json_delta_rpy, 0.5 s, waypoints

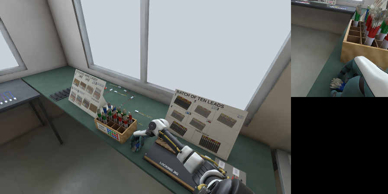R 466 -323 796, -12 49 -86, 97 24 0, 19, tips 15 23 124, 16 71 125, 6 43 74, -10 40 66, -21 39 60. Base. Head -40 32. Camera 77 -63 1470, 63 -55 -55, -64 -76 2

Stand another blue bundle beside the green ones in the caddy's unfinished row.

{"arm": {"position": {"x": -0.1, "y": -0.1, "z": 0.1}, "grip": 0.09, "thumb": {"thumb_x": 0.1, "thumb_y": 8.0, "thumb_z": 0.0}, "index": {"index_x": -0.6, "index_y": -7.6, "index_z": 0.1}, "middle": {"middle_x": -0.1, "middle_y": 0.1, "middle_z": 0.2}, "ring": {"ring_x": -0.2, "ring_y": -0.2, "ring_z": -0.7}, "little": {"little_x": 0.1, "little_y": 0.0, "little_z": -0.2}}, "base": {"forward": -0.2, "left": 0.0, "turn_left": 0.0}, "head": {"pan": 0.1, "tilt": 0.0}}
